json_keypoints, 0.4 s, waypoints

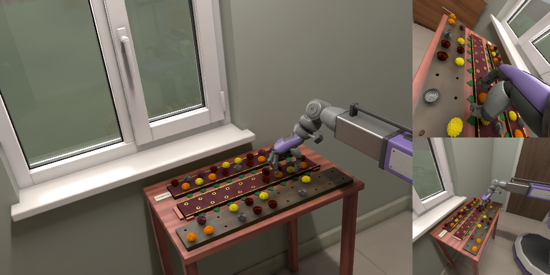R 658 317 66, 0 0 -100, 28 96 0, 45, tips 15 17 121, 24 77 123, 7 78 123, -9 30 75, -18 31 66. Camera -427 711 804, 88 -11 -46, -19 -98 -12
{"arm": {"points": [657.9, 316.7, 186.5, 648.7, 285.6, 66.4, 667.1, 348.4, 66.5], "thumb": [15.2, 17.4, 121.4], "index": [23.6, 77.3, 122.9], "middle": [6.8, 78.3, 122.9], "ring": [-8.7, 30.2, 74.6], "little": [-18.1, 31.0, 66.3]}}

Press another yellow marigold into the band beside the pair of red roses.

{"arm": {"points": [632.3, 256.1, 178.6, 622.7, 224.5, 58.7, 641.1, 287.6, 58.6], "thumb": [15.3, 17.0, 121.3], "index": [24.0, 77.3, 122.9], "middle": [6.8, 78.5, 122.6], "ring": [-8.7, 31.2, 77.7], "little": [-18.3, 32.6, 70.3]}}
